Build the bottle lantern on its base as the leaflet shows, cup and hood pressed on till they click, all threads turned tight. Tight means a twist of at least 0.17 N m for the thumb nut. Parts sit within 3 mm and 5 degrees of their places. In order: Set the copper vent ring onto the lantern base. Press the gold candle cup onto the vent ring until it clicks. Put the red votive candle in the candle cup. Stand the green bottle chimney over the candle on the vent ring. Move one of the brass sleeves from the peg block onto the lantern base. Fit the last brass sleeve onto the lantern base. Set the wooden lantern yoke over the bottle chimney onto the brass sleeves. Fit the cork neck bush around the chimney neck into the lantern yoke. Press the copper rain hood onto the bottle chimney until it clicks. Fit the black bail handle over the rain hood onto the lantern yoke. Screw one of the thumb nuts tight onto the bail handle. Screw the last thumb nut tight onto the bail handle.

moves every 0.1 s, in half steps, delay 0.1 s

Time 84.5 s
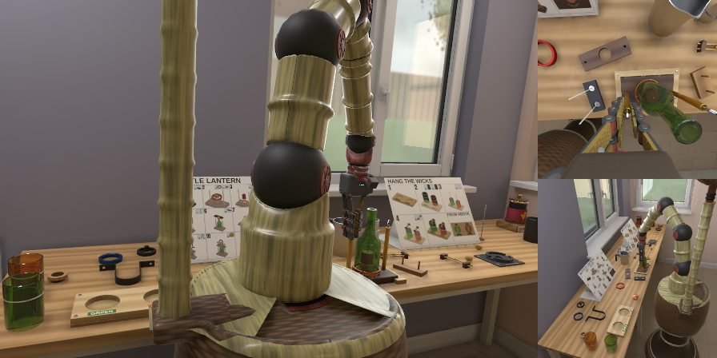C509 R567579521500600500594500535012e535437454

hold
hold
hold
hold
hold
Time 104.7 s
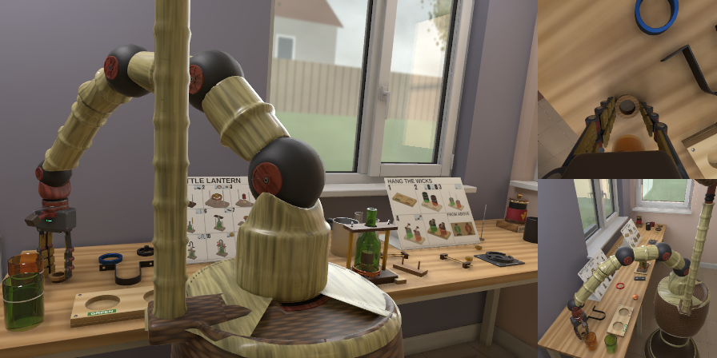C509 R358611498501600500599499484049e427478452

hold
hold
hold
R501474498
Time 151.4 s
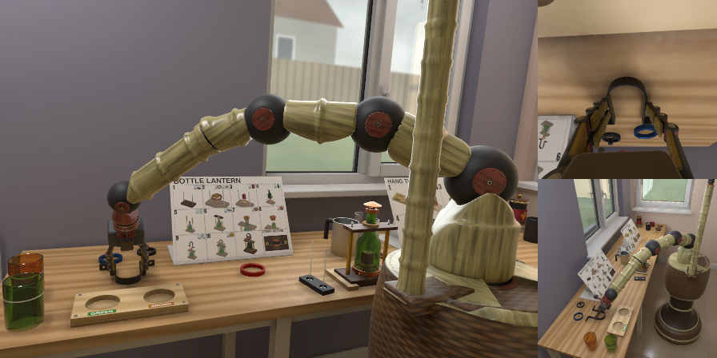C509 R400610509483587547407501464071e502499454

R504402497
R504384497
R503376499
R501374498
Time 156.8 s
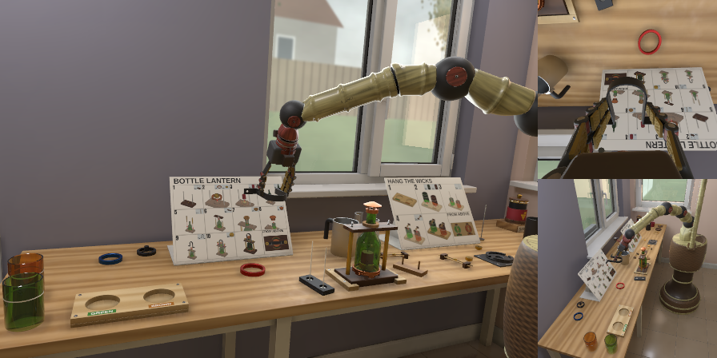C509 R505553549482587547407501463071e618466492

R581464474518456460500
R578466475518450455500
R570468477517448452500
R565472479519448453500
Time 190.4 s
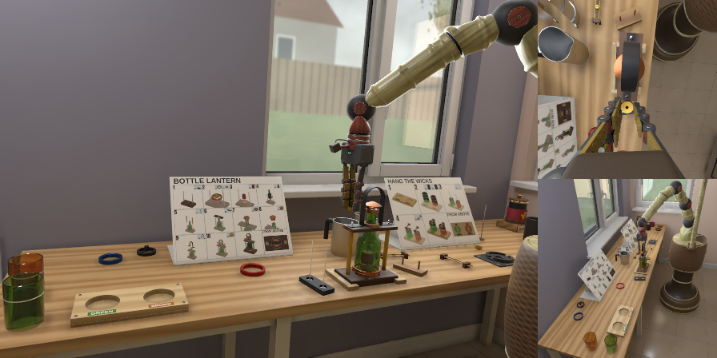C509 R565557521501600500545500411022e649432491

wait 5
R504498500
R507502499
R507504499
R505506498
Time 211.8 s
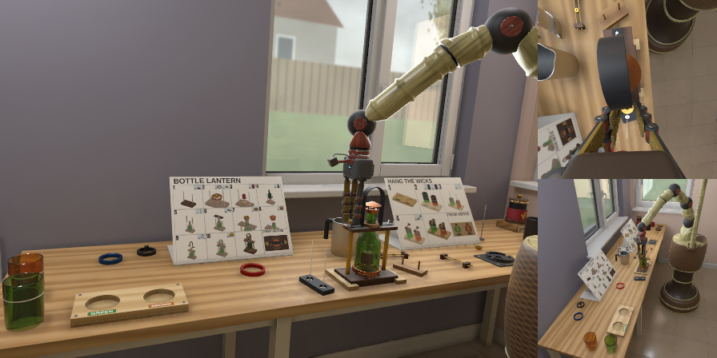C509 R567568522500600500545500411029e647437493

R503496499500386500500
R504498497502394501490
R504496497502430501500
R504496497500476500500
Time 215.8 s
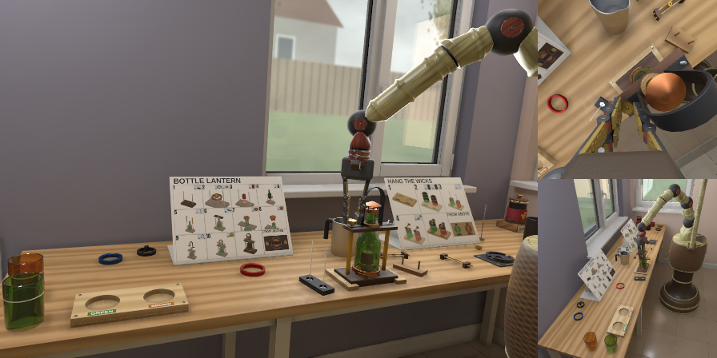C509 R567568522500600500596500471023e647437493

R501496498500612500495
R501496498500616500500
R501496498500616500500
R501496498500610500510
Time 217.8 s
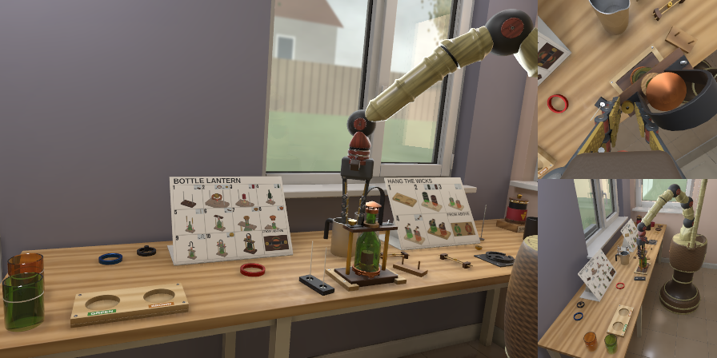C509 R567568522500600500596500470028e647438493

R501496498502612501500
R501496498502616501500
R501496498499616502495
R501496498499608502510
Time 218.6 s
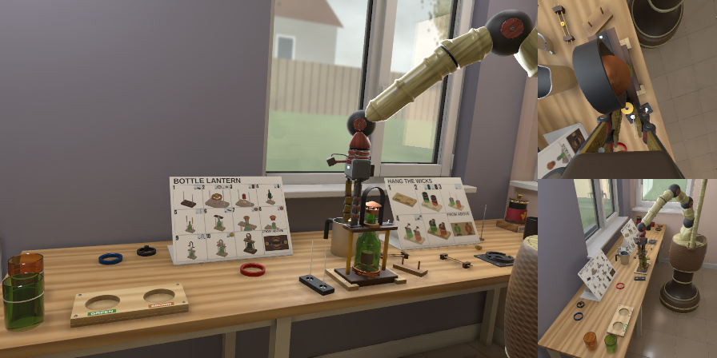C509 R567568522501600500510500401023e647438493

R503496499502390501500
R504496497500386500500
R504496497500388500500
R503498499500394500490
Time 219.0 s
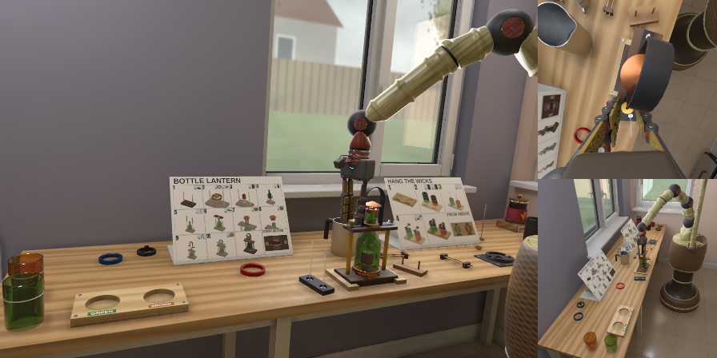C509 R567568522500600500570500428029e647438493

R503498499500430500500
R503496499500470500500
hold
hold
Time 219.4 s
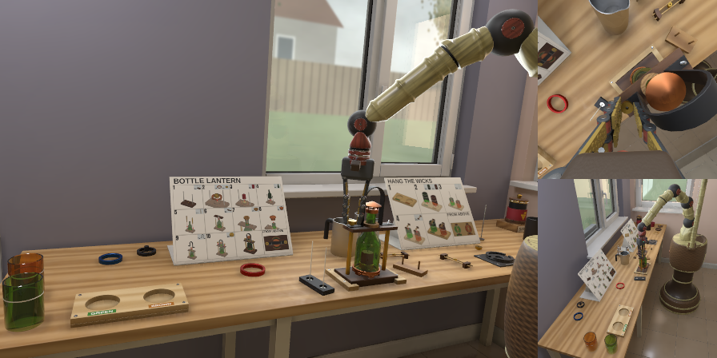C509 R567568522500600500596500473023e647438493

R501496498500546500495
R501496498500592500500
R501496498500614500500
R501496498499616502500
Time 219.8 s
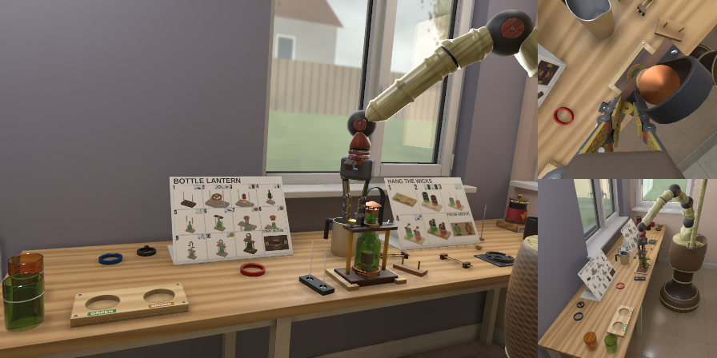C509 R567568522501600500583499445023e647438493

R503496499499618502500
R503496499499610502510
R503496499500568500506
R503496499500518500500
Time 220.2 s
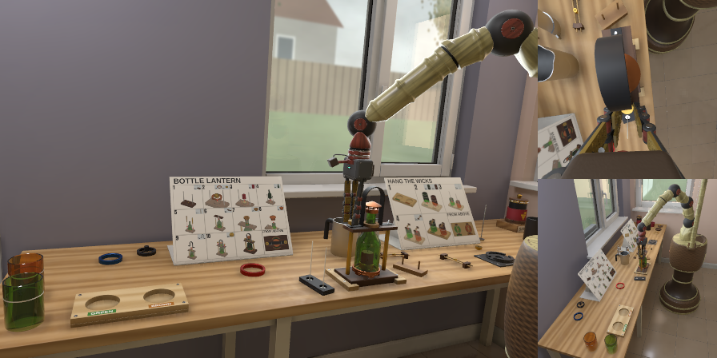C509 R567568522500600500517500401023e647438493

R503496499500458500500
R503496499500412500500
R504496497502390501500
R504496497502386501500
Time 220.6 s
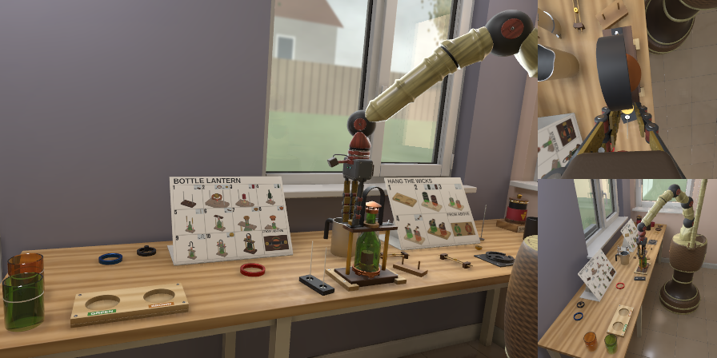C509 R567568522500600500535499407029e647438493

R504496497500386500500
R501496498500394500490
R502496501500430500500
R503496499500478500500
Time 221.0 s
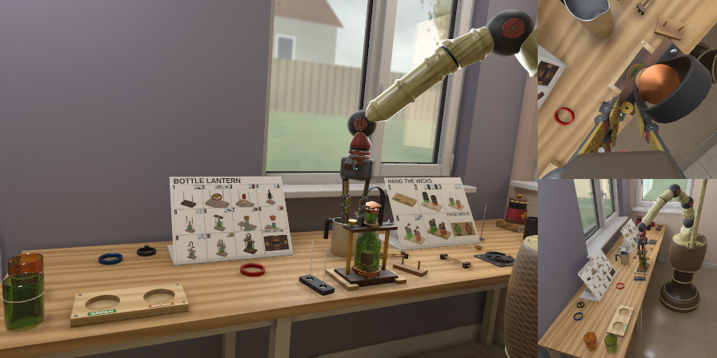C509 R567568522500600500592500460029e647438493

R503496499500540500500
R504496497500588500500
R503496499500610500500
R503496499500616500500
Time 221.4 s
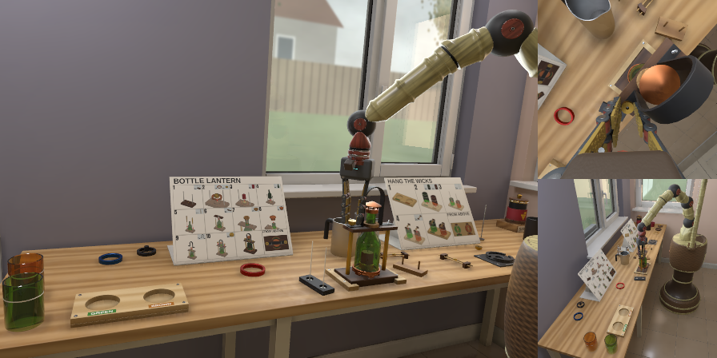C509 R567568522500600500583500444023e647438493

R503496499500616500500
R504496497500608500506
R504496497500568500500
R504496497500518500500
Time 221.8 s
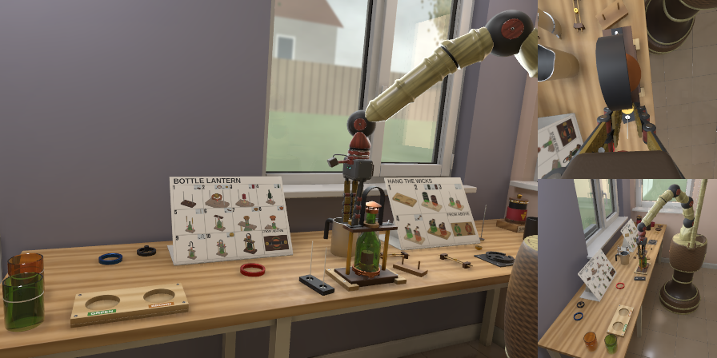C509 R567568522500600500517500401023e647438493

R504496497500458500500
R503496499500412500500
R503496499500390500500
R503496499500388500500
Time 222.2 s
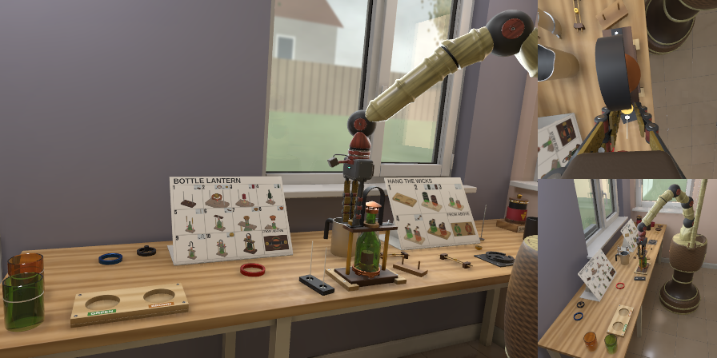C509 R567568522500600500536500407029e647438493

R503496499500388500500
R503496499500394500490
R503496499500428500500
R503496499500476500500
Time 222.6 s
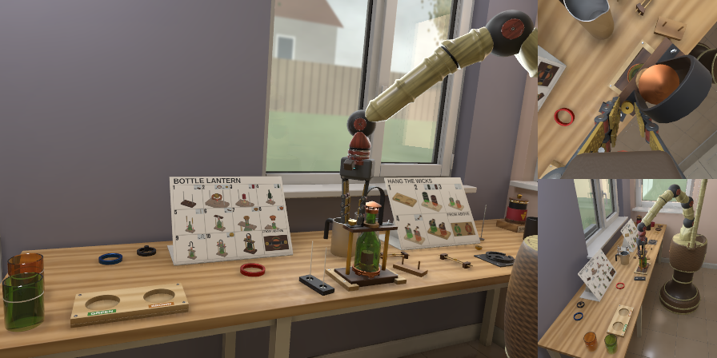C509 R567568522500600500592499460029e647438493

R503496499500540500500
R503496499500588500500
R501496498499612502500
R501496498501616503500
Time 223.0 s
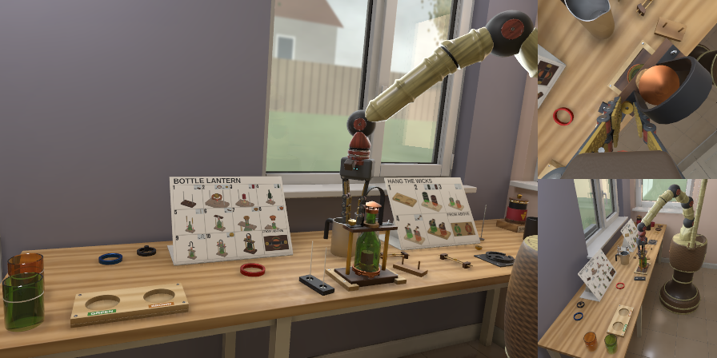C509 R567568522501600500583499444023e647438493

R501496498502616501500
R501496498500608500506
R503496499500570500500
R503496499500518500500
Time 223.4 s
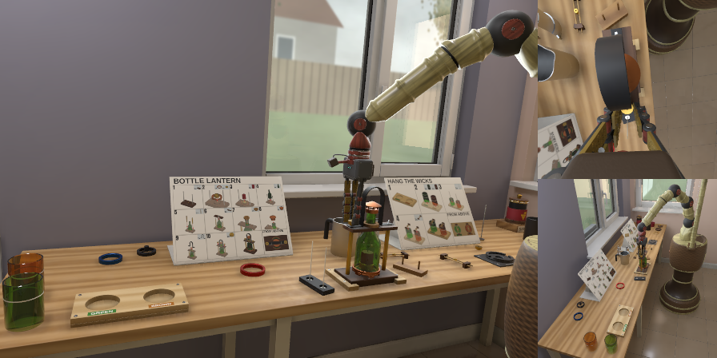C509 R567568522501600500517500401023e647438493

R503496499502456501500
R503496499500412500500
R504496497500390500500
R503498499500388500500
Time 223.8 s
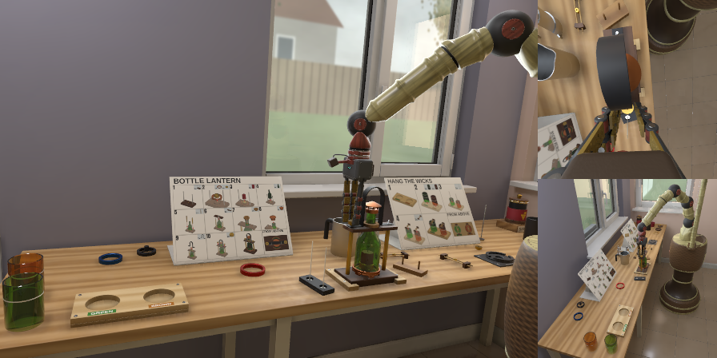C509 R567568522500600500536500407029e647438493

R503498499500388500500
R503496499500394500490
R503496499500428500500
R503496499500468500500
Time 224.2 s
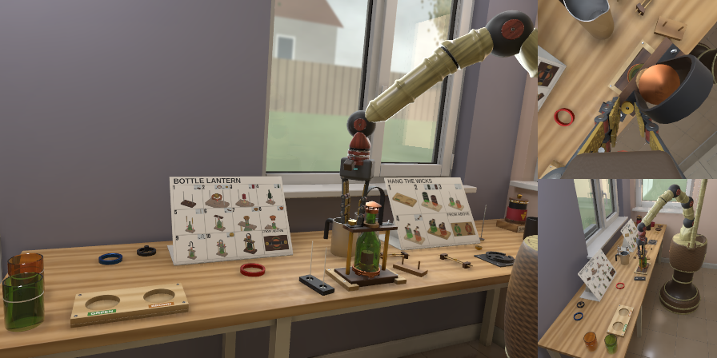C509 R567568522500600500592500460029e647438493

hold
hold
hold
hold
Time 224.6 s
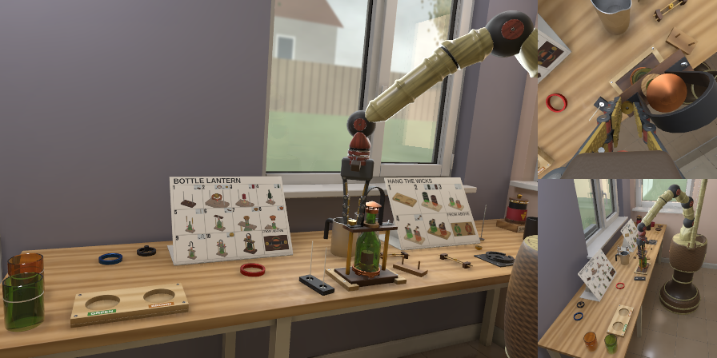C509 R567568522501600500596499473023e647438493

R501496498499500502495
hold
hold
R501496498502548501500
R501496498502594501500
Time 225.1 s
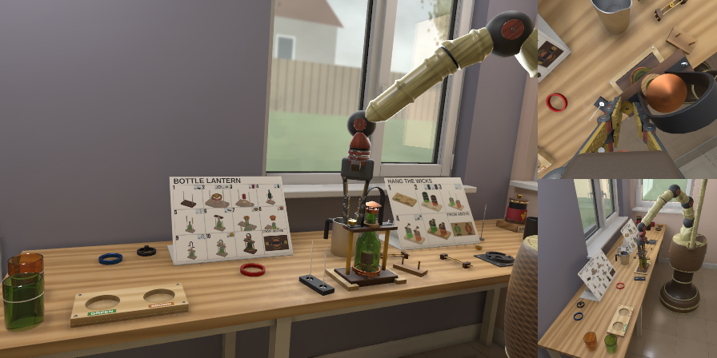C509 R567568522500600499596499473023e647438493

R501496498500616500500
R501496498499616502500
R501496498499618502500
R501496498500610500510
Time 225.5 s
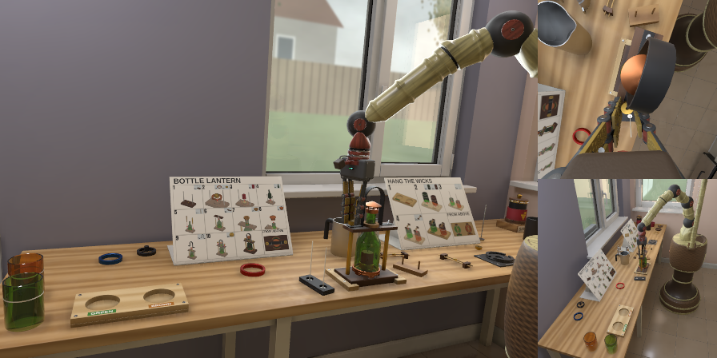C509 R567568522501600500554499416023e647439493

R501496498500570500506
R501496498502518501500
R503496499501458503500
R504496497500412500500
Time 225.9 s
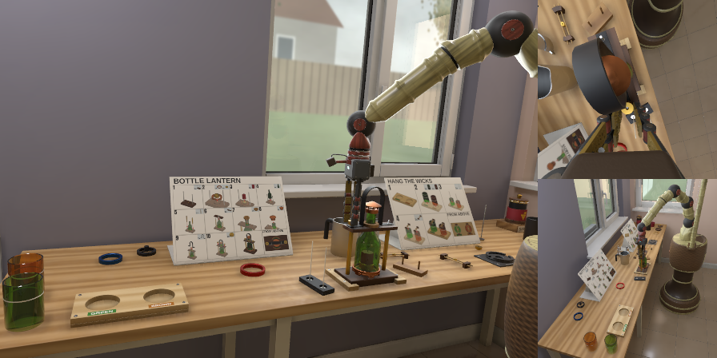C509 R567568522500600500510500401028e647438493

R504496497500390500500
R503496499500386500500
R503496499500388500500
R503496499500394500490
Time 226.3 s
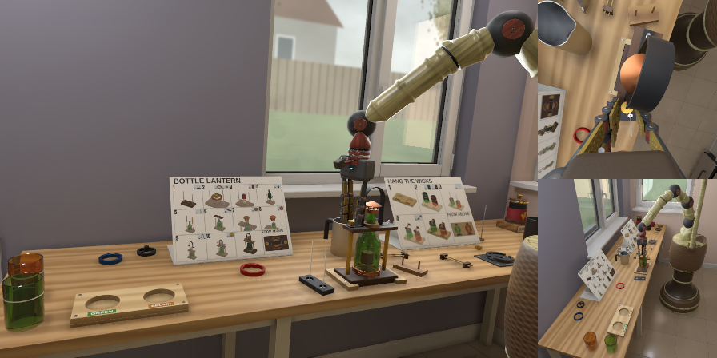C509 R567568522500600500570500428029e648438493

R503496499500430500500
R503496499500478500500
R502496501500540500500
R502496501500588500500
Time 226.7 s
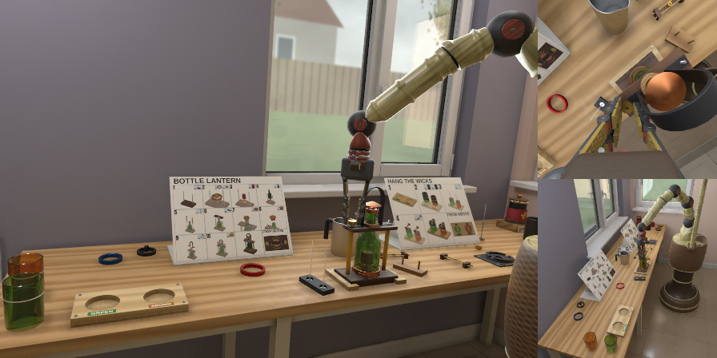C509 R567568522500600500596500470023e647439493

R503496499500612500495
R503496499502616501500
R503496499502616501500
R503496499500608500510
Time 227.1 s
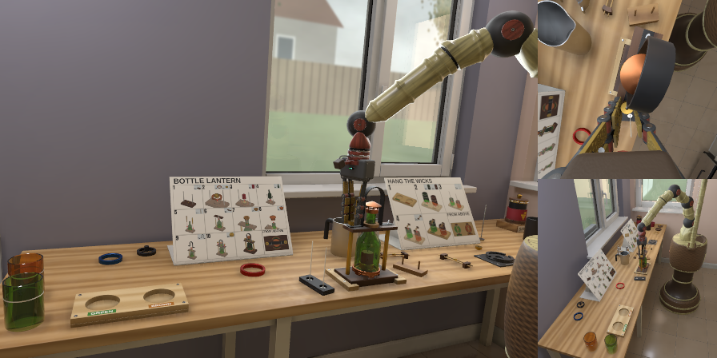C509 R567568522500600500554499416023e647439493

R503496499500570500506
R503496499502518501500
R503496499502456501500
R503496499500412500500
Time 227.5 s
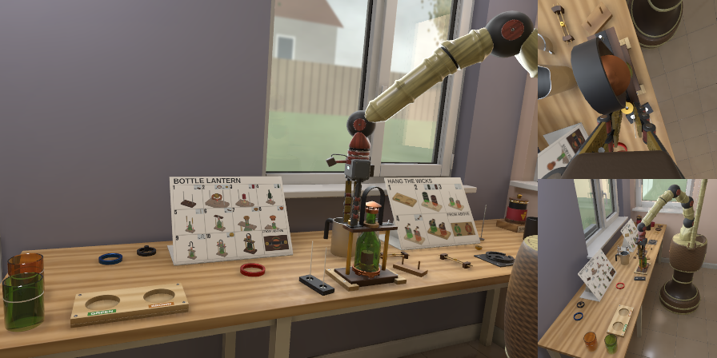C509 R567568522500600500507500400023e647439493

R503496499500392500500
R504496497500388500500
R504496497500386500500
R504496497500392500490
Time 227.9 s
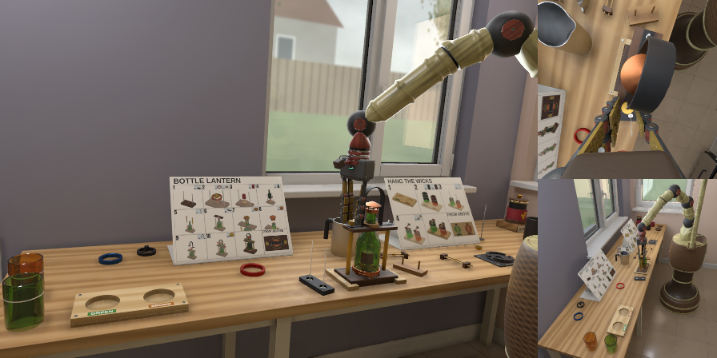C509 R567568522500600500569500428029e648439493

R503496499500430500500
R503496499500478500500
R503496499500540500500
R501496498502588501500
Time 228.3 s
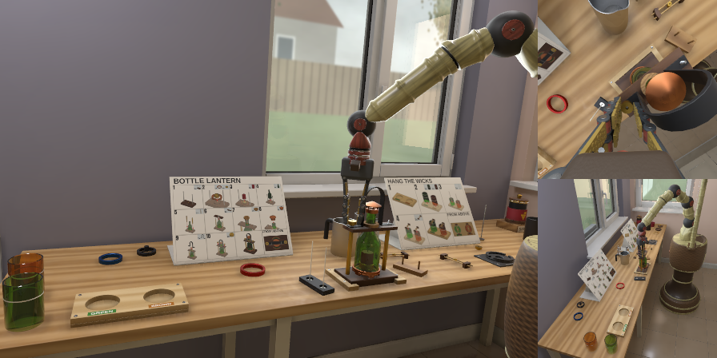C509 R567568522501600500596499470023e648439493

R501496498502612501495
R501496498499616502500
R503496499499616502500
R503496499499608502510
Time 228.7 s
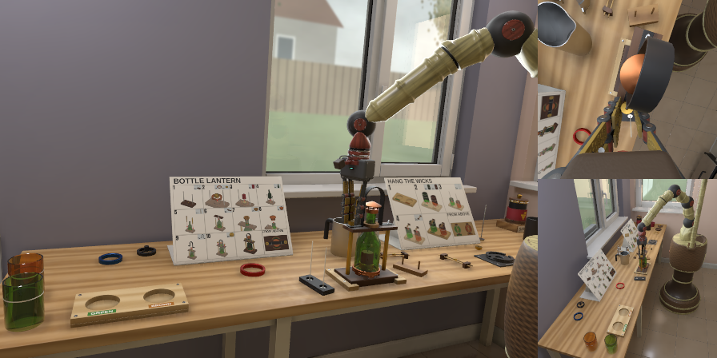C509 R567568522501600500554500416023e648439493

R503496499500568500506
R503496499500518500500
R503496499500458500500
R504498497500412500500
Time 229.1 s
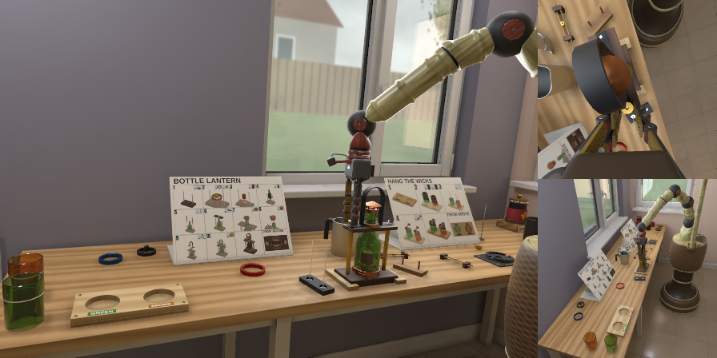C509 R567568522500600500507500400029e648439493

R504498497500390500500
R503496499502386501500
R503496499502386501500
R503496499500394500490
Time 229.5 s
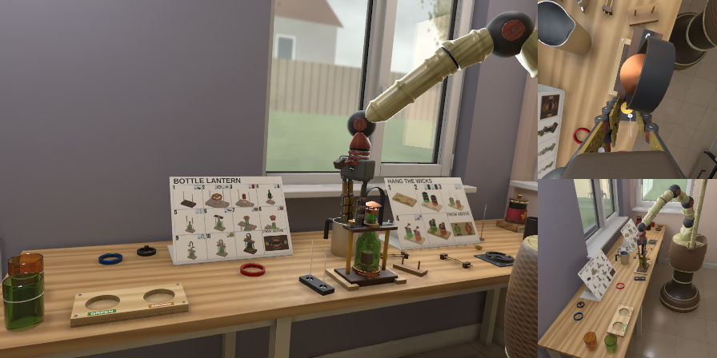C509 R567568522500600500577500436029e648439493

R503496499500430500500
R503496499500470500500
Re484502505
hold
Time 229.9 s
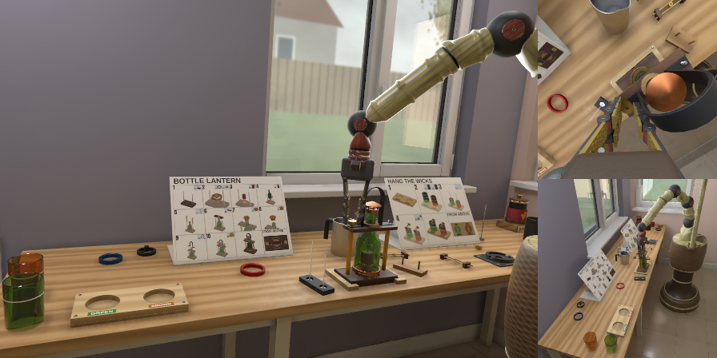C509 R567568522500600500596500473023e648439493

R503496499500500500495
hold
hold
R503496499500546500500
R503496499500594500500
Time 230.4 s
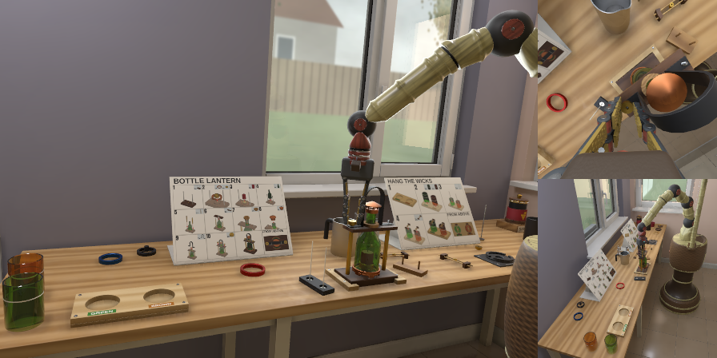C509 R567568522500600500596500473023e647438493

R503496499500616500500
R503496499500616500500
R503496499500616500500
R503496499500608500510
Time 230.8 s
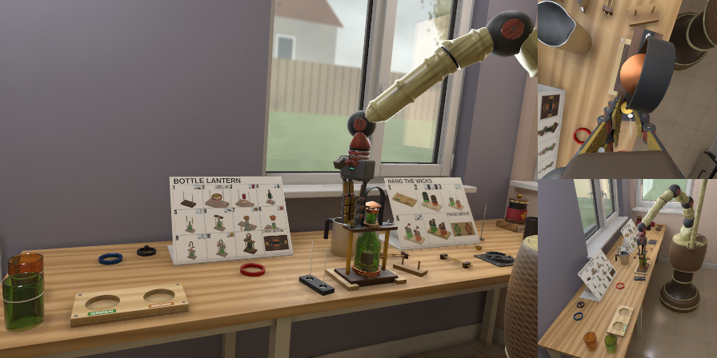C509 R567568522500600500553500415023e647438493

R503496499500568500506
R504496497500518500500
R504496497500458500500
R503496499500412500500
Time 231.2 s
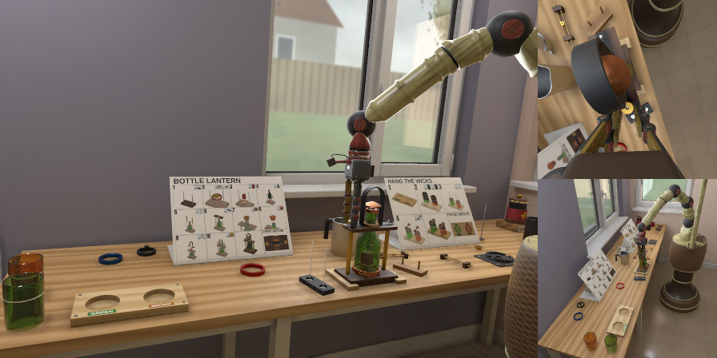C509 R567568522500600500507500400024e647438493

R503496499500390500500
R503496499500386500500
R501496498500386500500
R501496498500394500490
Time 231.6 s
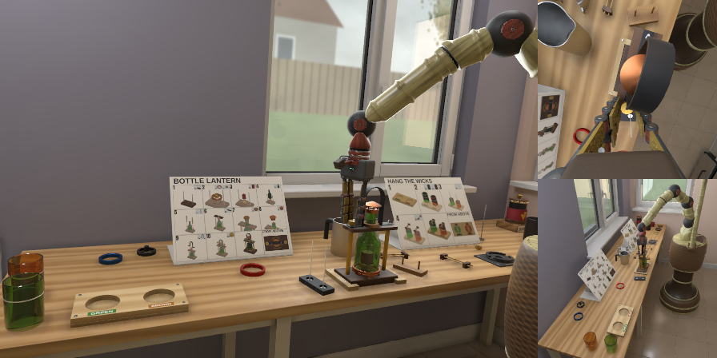C509 R567568522500600500570500428029e647438493

R503496499500430500500
R503496499500478500500
R503496499502540501500
R503496499502588501500
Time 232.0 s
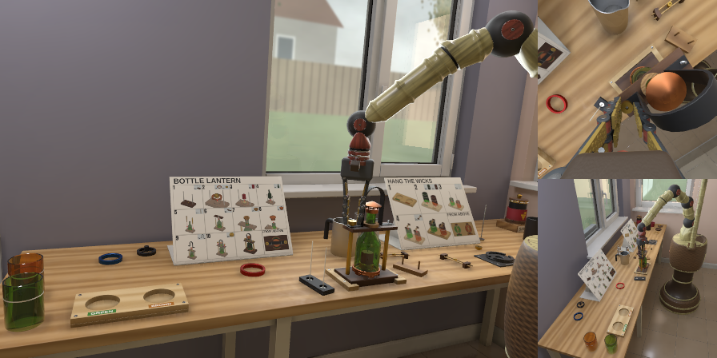C509 R567568522501600500595499468023e647439493

R501496498499612502500
R501496498499616502500
R503496499499616502500
R503496499500608500510
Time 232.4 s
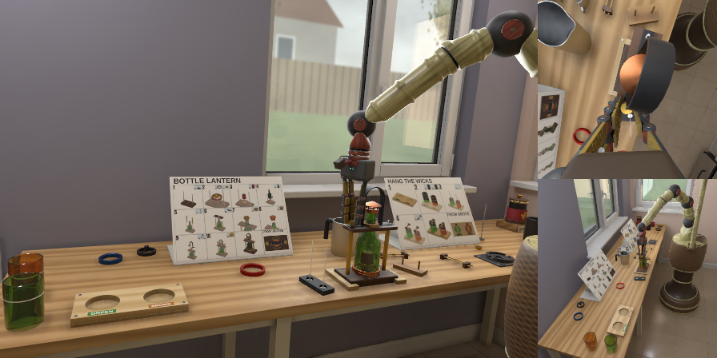C509 R567568522500600500554500416023e647439493

R503496499500568500506
R503496499500518500500
R503496499500458500500
R503496499502412501500
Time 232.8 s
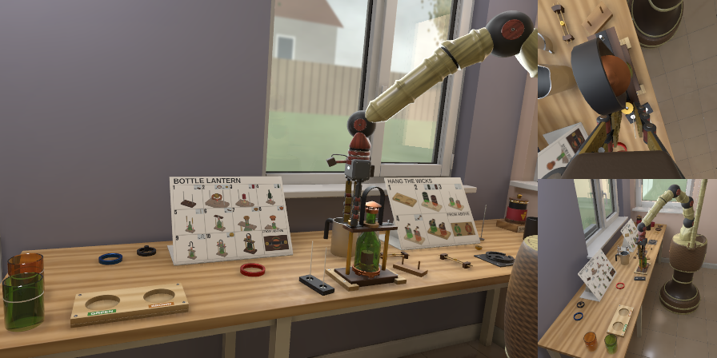C509 R567568522500600500510500401029e647439493

R503496499502390501500
R504496497500386500500
R504496497500386500500
R503496499500394500490
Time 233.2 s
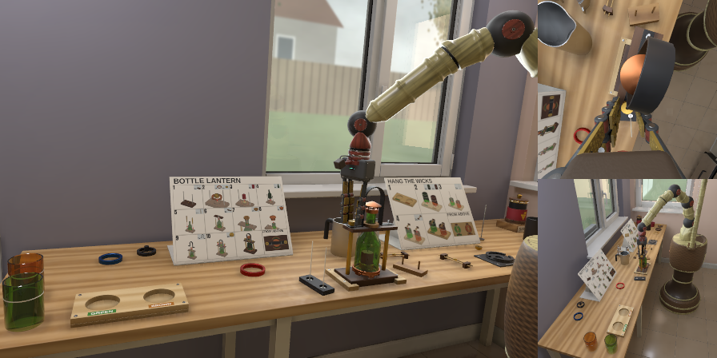C509 R567568522500600500570500428029e648438493

R503496499500430500500
R503496499500478500500
R503498499500540500500
R503496499500588500500
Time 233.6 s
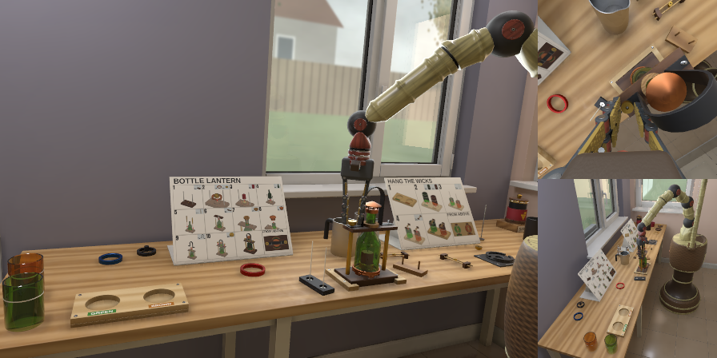C509 R567568522500600500596500471024e648439493

R503496499500612500500
R503496499500616500500
R503496499500616500495
R504496497500608500510
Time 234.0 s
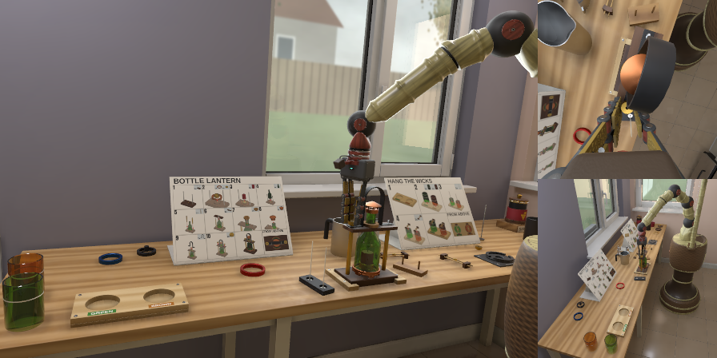C509 R567568522500600500554500416023e648439493

R504496497500568500506
R504496497500518500500
R504496497500458500500
R504496497500412500500
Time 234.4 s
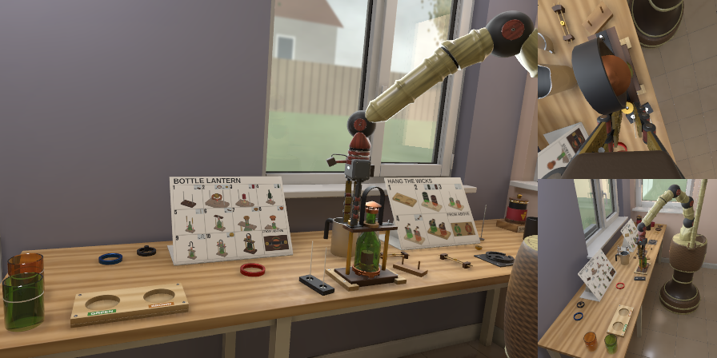C509 R567568522500600500507500400023e648439493

R503496499500390500500
R503498499500386500500
R503498499500388500500
R503496499502394501490
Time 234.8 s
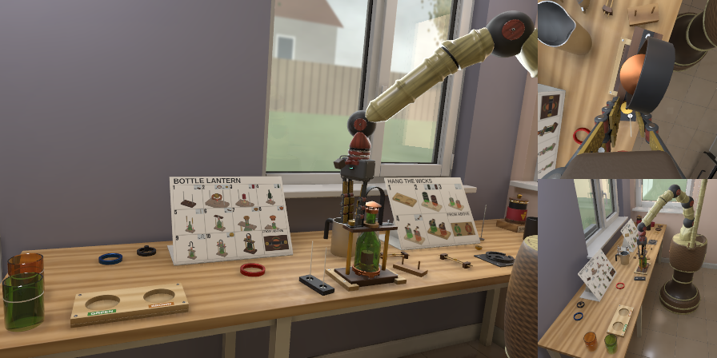C509 R567568522500600500570500428029e648439493

R503496499502430501500
R503496499500470500500
hold
R501496498500498500500
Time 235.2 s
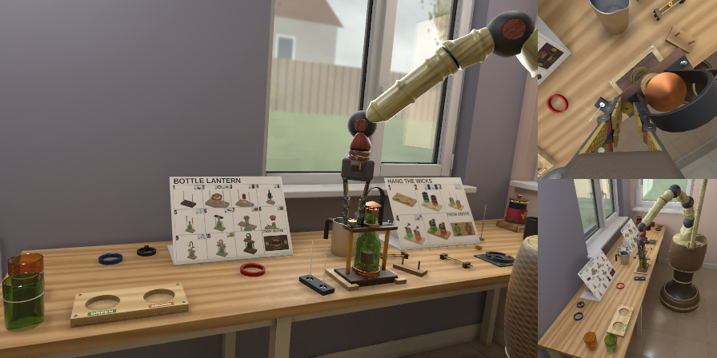C509 R567568522500600500596500472023e648439493

R501496498500500500495
hold
R501496498500508500500
R501496498500546500500
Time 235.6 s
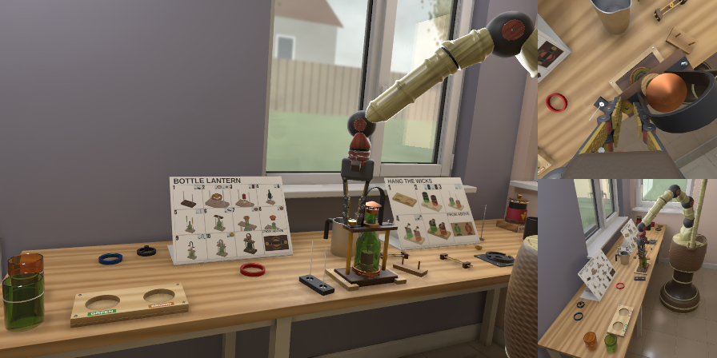C509 R567568522500600500596499473023e647439493

R501496498500590500500
R503496499499614502500
R503496499499618502500
R503496499500618500500
